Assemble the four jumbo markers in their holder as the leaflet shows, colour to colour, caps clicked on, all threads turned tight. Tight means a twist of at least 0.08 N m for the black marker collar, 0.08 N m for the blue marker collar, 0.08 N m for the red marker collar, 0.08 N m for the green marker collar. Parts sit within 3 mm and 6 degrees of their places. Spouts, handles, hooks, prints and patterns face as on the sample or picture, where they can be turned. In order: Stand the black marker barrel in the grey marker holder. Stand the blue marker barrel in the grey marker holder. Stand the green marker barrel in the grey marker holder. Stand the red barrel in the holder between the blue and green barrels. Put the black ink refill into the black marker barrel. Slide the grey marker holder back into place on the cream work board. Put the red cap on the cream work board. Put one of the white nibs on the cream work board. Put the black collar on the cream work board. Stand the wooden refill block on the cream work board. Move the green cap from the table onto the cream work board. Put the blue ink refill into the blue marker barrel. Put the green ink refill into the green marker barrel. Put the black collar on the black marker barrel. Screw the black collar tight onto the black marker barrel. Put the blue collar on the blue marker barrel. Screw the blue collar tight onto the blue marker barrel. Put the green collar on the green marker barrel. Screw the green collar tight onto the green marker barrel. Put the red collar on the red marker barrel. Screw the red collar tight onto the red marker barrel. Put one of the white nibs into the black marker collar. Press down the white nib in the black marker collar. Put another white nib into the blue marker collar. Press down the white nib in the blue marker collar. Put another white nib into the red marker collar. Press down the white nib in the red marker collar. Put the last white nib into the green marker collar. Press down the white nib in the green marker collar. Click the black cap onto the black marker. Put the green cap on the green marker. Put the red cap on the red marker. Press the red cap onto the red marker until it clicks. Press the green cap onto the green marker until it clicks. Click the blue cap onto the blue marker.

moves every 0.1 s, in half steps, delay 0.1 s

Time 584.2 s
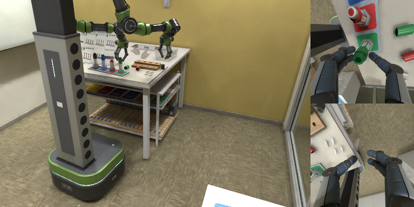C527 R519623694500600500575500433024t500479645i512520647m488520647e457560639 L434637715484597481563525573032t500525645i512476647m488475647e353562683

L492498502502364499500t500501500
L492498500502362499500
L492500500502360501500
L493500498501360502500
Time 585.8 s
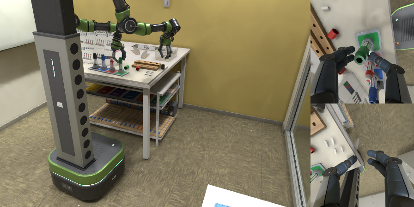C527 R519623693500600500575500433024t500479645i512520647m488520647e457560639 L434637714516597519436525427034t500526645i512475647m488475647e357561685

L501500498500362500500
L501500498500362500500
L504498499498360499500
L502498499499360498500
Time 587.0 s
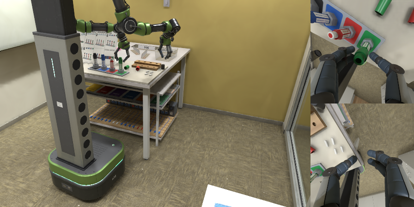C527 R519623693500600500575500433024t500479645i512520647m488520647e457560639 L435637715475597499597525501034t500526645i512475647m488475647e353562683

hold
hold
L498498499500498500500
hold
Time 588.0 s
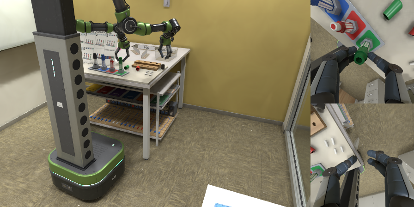C527 R519623693500600500575500433024t500479645i512520647m488520647e457560639 L435637715476597495595524520026t500522646i512479647m488479647e352562683

L498498499500506500500t500497499i500503499m500503499
L498500499500526500500t500493498i500505498m500506498
L499500496500552500500t500488497i500507497m500509497
L498500494500584500500t500490497m500507497
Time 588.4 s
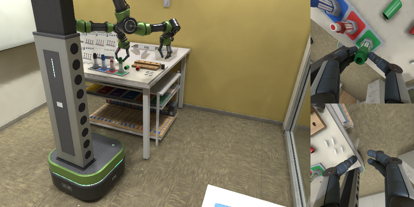C527 R518623693500600500575500433024t500479645i512520647m488520647e457560639 L435637715476597496596524515024t500522645i512481647m488480647e352562683

L496498493500612500500i500508497m500509497
L496498493500628500500t500491497
L496498493500636500500
L496500495499638498500
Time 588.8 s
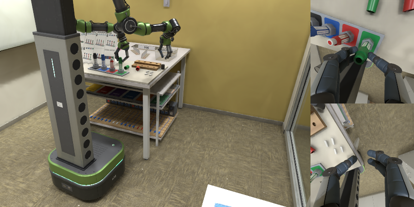C527 R519623693500600500575500433024t500479645i512520647m488520647e457560639 L435637714477597510590525463022t500520645i512481647m488481647e353562683

L495500495498640499500t500490496
L493500496498640501500
L493498496498640501500i500508497m500509497
L493498498500640500500
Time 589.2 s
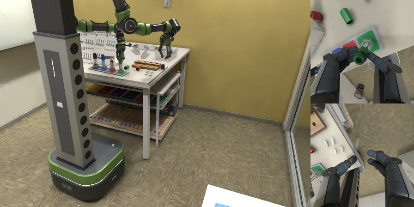C527 R519623693500600500575500433024t500479645i512520647m488520647e457560639 L434637714491597523537525411022t500520645i512481647m488481647e354562684

L494498500500640500500
L492498500500638500500
L492500500500638500500
L492500502501638502500
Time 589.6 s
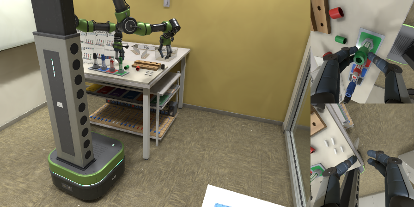C527 R519623693500600500575500433024t500479645i512520647m488520647e457560639 L434637714510597523462525411022t500520645i512482647m488481647e356561685

L495500504501640502500
L495498504501640502500
L495498504501640502500
L497498505500638500500
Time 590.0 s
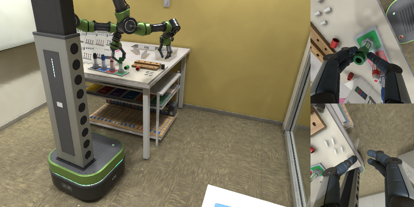C527 R518623693500600500575500433024t500479645i512520647m488520647e457560639 L433637714523597509410525464022t500520644i512482646m488481647e357561685

L497500505500638500500
L499500504500640500500
L499500504501640502500
L501500504501640502500
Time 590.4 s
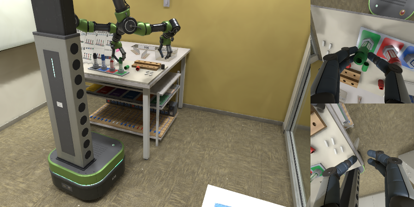C527 R519623694500600500575500433024t500479645i512520647m488520647e457560639 L434637715523597490411525538022t500520644i512482646m488481647e357561684

L501500502502640499500
L501500502502640499500
L500500500502640499500
L502500499502638499500
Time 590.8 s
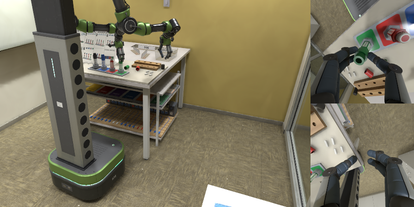C527 R519623694500600500575500433024t500479645i512520647m488520647e457560639 L434638715509597477465525590022t500520644i512482646m488481647e355561683

L504500499500638500500
L504500499499638498500
L504500499499636498500
L501500498501618498500
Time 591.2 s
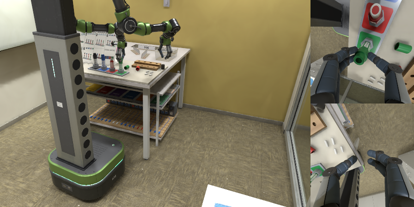C527 R519623693500600500575500433024t500479645i512520647m488520647e457560639 L434638715489597477539525589022t500520644i512482646m488481647e354562683

L501500498501594498500
L499498498501560498500
hold
L498498501500512500500
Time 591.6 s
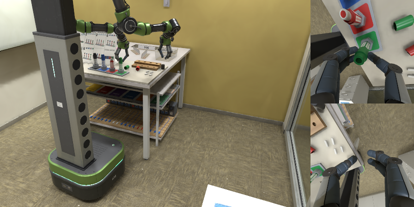C527 R519623693500600500575500433024t500479645i512520647m488520647e457560639 L435638715479597487581524553022t500520644i512481646m488481647e353562683

hold
hold
hold
Lt500495499i500504499m500505499
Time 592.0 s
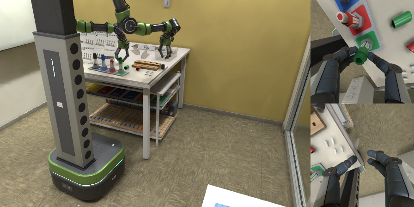C527 R519623693500600500575500433024t500479645i512520647m488520647e457560639 L435638715479597488584525548022t500520644i512482646m488481647e353562683

L498500499500498500500t500499500i500501500m500501500
L498500499500494500500t500502500i500498500m500498500
L496500499500490500500t500503500i500497500m500497500
L496498501500472500500t500504500i500496500m500496500
L496498501500448500500
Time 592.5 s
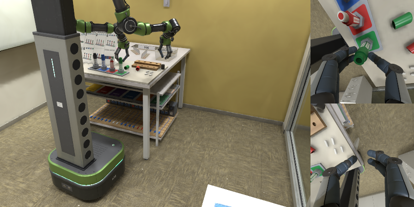C527 R519623693500600500575500433024t500479645i512520647m488520647e457560639 L435638715479597487582525551027t500523645i512479647m488478647e353562683

L494496502500414500500t500501500i500497500m500497500
L492498502500388500500t500501501i500498500
L492498502502372499500
L492498502502364499500
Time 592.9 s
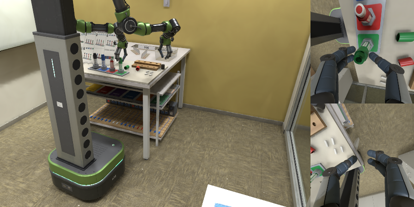C527 R519623693500600500575500433024t500479645i512520647m488520647e457560639 L434638715487597478549525583033t500525645i512476647m488475647e353562683

L494498502502362499500t500501500
L492498500502360499500
L492500500500360500500
L493500498500362500500
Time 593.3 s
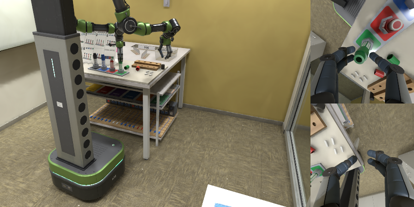C527 R519623693500600500575500433024t500479645i512520647m488520647e457560639 L434637715506597476476525594034t500526646i512475647m488475647e354562683

L493500498501362502500
L495498495501362502500
L495498495501362502500
L494498493500362500500
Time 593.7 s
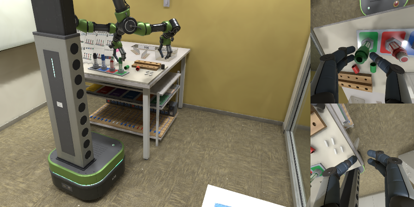C527 R519623693500600500575500433024t500479645i512520647m488520647e457560639 L433637715522597487417525549034t500526646i512475647m488475647e356561684

L496498493500362500500
L496498493500360500500
L498498494499360502500
L498500494499360502500
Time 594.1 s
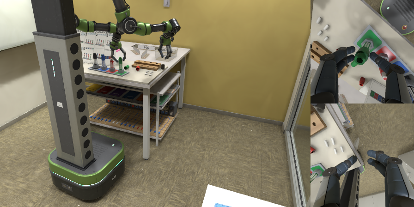C527 R519623693500600500575500433024t500479645i512520647m488520647e457560639 L433637714524597507406525475034t500526646i512475647m488475647e357561684

L501498496498362501500
L501498496500362500500
L501498496500362500500
L501498498500360500500
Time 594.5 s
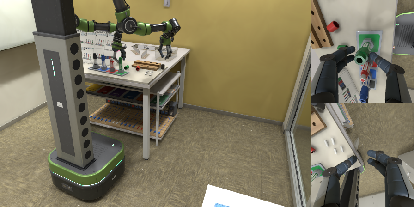C527 R519623693500600500575500433024t500479645i512520647m488520647e457560639 L434637714512597522451525416034t500526646i512475647m488475647e357561685

L501500498499360498500
L504500499499360498500
L502500499498362499500
L502498501498362499500
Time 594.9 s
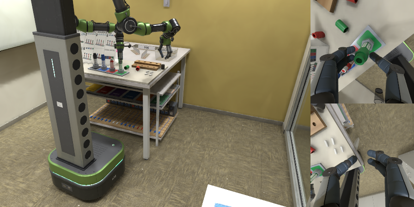C527 R519623693500600500575500433024t500479645i512520647m488520647e457560639 L434638714493597524525525407034t500526646i512475647m488475647e355561685

L502498501499362498500
L503498503500362500500
L501498504500362500500
L501498504499364498500
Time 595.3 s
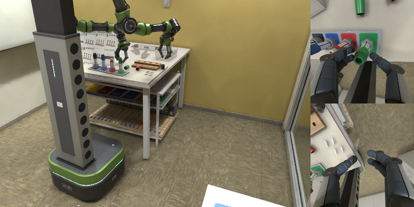C527 R519623693500600500575500433024t500479645i512520647m488520647e457560639 L435637714478597512584525452034t500526646i512475647m488475647e354562684

L501498502501382498500
L500500500501406498500
L498500501501440498500
hold
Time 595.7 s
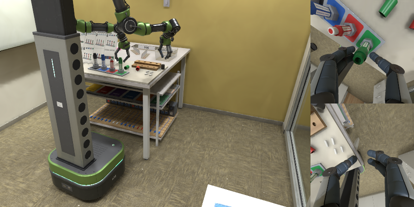C527 R519623693500600500575500433024t500479645i512520647m488520647e457560639 L435638715475597497596525512034t500526646i512475647m488475647e353562683

L498498499
hold
hold
hold
Lt500495500i500505500m500506500
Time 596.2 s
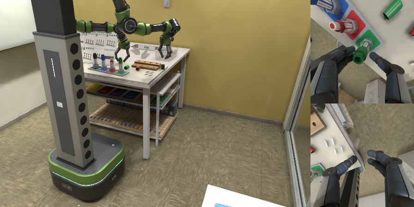C527 R519623693500600500575500433024t500479645i512520647m488520647e457560639 L435637715476597495595524520034t500526646i512475647m488475647e352562683

hold
L498498501500502500500t500495500i500505500m500506500
Lt500495500i500506500m500506500
L498498501500502500500t500499500i500502500m500501500
L498500499500506500500t500496499i500503499m500504499
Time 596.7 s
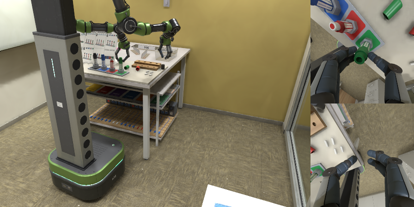C527 R519623693500600500575500433024t500479645i512520647m488520647e457560639 L435637715476597495595524519025t500522646i512480647m488480647e352562683

L497500497500526500500t500492497i500506497m500507497
L497500497500550500500t500488495i500509496m500509496
L496500495500584500500t500489496
L496498493500610500500t500489496m500509497
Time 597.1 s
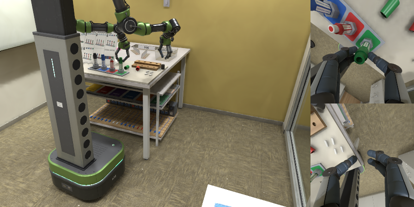C527 R519623693500600500575500433024t500479645i512520647m488520647e457560639 L435638714476597498597525508023t500521645i512481646m488481647e353562683

L496498493500626500500i500509498
L496498493500634500500
L494500493498636501500
L495500495498636501500
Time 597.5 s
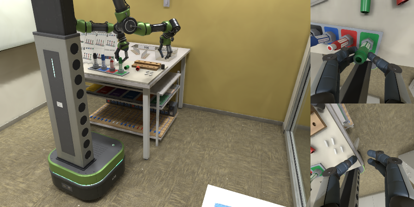C527 R519623693500600500575500433024t500479645i512520647m488520647e457560639 L435638714479597514581525448022t500520645i512480647m488481647e353562684

L493500496498636501500
L493500498498636499500
L491498498498636501500
L492498500500636500500
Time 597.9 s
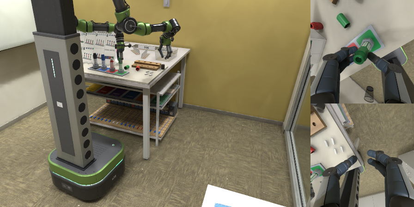C527 R519623693500600500575500433024t500479645i512520647m488520647e457560639 L434638714494597524522525406022t500520645i512480647m488481647e355561684

L492498500500636500500
L492500500500636500500
L492500502500636500500
L495500504501636502500
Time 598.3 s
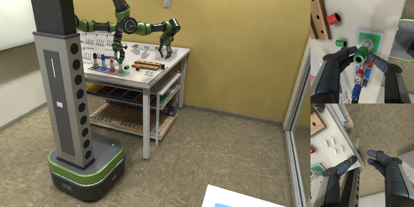C527 R519623693500600500575500433024t500479645i512520647m488520647e457560639 L433638714513597521450525417022t500520645i512481647m488481647e356561685

L495500504501636502500
L497498505501636502500
L497498505500636500500
L497498505500636500500
